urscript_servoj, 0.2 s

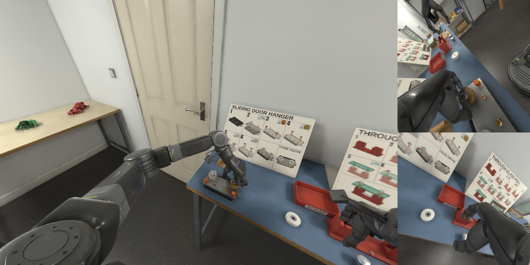R joints 94 56 -96 127 -127 82 -94, 438 -211 137, -1 0 -100, 98 -20 -1, 59, tips 15 10 124, 23 84 125, 6 84 125, -10 40 67, -22 39 60. L joints 63 35 -63 80 96 -74 -57, 498 126 44, 0 0 -100, 3 100 0, 19, tips 17 -23 107, 17 -71 107, 6 -44 74, -10 -40 66, -22 -39 60. Torso joints 324. Base. Camera 79 46 576, 71 44 -55, 52 -85 -1
servoj([1.6491, 0.9807, -1.6808, 2.2195, -2.2236, 1.4336, -1.6364]) # right
rq_move(97) # right
set_thumb([0.015, 0.010, 0.124]) # right
set_index([0.023, 0.084, 0.125]) # right
set_middle([0.006, 0.084, 0.125]) # right
set_ring([-0.010, 0.040, 0.067]) # right
set_little([-0.022, 0.039, 0.060]) # right
servoj([1.1002, 0.6178, -1.0950, 1.3881, 1.6789, -1.2900, -1.0009]) # left
rq_move(205) # left
set_thumb([0.017, -0.023, 0.107]) # left
set_index([0.017, -0.071, 0.107]) # left
set_middle([0.006, -0.044, 0.074]) # left
set_ring([-0.010, -0.040, 0.066]) # left
set_little([-0.022, -0.039, 0.060]) # left
set_torso([0.324])
set_base([0.000, 0.000, 0.0000])

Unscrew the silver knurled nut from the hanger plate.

rq_move(96) # right
set_thumb([0.015, 0.009, 0.124]) # right
set_little([-0.021, 0.039, 0.059]) # right
servoj([1.1082, 0.5891, -1.0968, 1.3362, 1.7044, -1.3399, -1.1011]) # left
rq_move(206) # left
set_middle([0.006, -0.043, 0.074]) # left
set_little([-0.021, -0.039, 0.060]) # left
